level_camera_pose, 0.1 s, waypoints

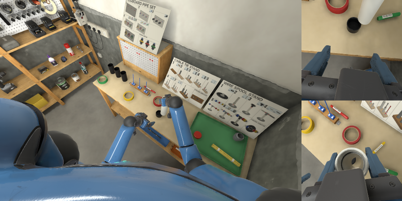R 102 718 470, -12 79 60, 98 0 20, 61. L -22 801 363, 41 79 46, 74 0 -67, 94. Base. Camera 943, 0 84 55, 100 0 0
R526679367488579560598500520061 L495700341541579546574500433094 B500500500

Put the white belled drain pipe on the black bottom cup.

R518682370484578560596500526051 L495700341541579546575500434094 B500499501
